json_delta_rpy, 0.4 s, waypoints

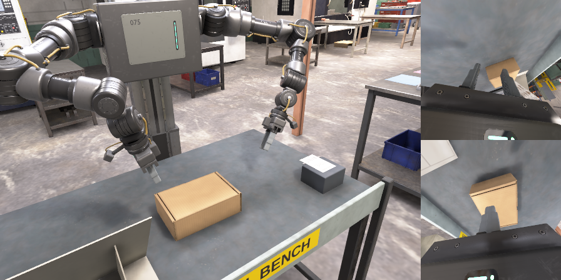R 471 -138 201, -1 26 -96, -100 -4 0, 0. L 367 325 135, 19 -58 -79, 88 -27 40, 46. Base. Camera 1191 -257 680, -82 35 -45, 41 91 -5

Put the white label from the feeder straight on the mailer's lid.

{"right": {"position": {"x": 0.2, "y": -0.6, "z": -0.4}}, "left": {"position": {"x": 2.5, "y": 112.4, "z": -20.7}, "rotation": {"roll": -8.2, "pitch": -27.4, "yaw": 16.2}}, "base": {"forward": -0.2, "left": 0.0, "turn_left": 0.0}}
